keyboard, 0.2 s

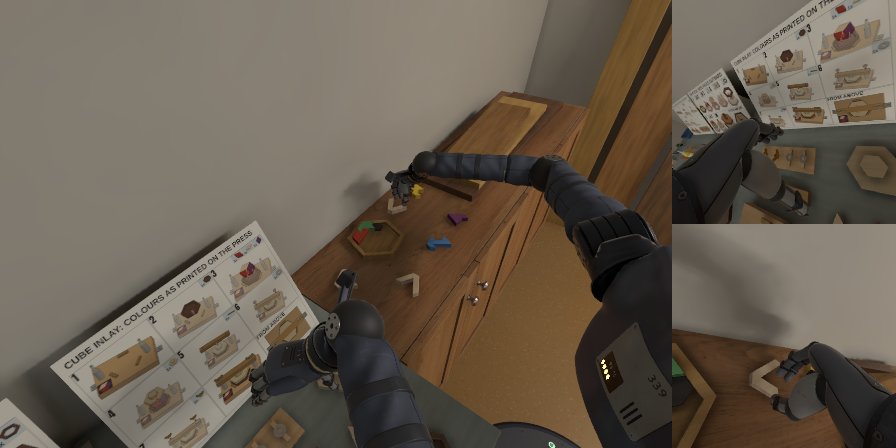R 160 779 983, 0 100 0, -33 0 94, 26, tips 15 26 125, 23 67 126, 6 67 126, -10 40 66, -21 39 60. L -111 596 278, 0 100 0, 99 0 -10, 96, tips 15 12 123, 21 -106 124, 4 -106 125, -13 -107 122, -28 -104 102. Camera 1651, -5 66 75, 100 8 0

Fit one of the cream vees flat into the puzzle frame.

R> f14
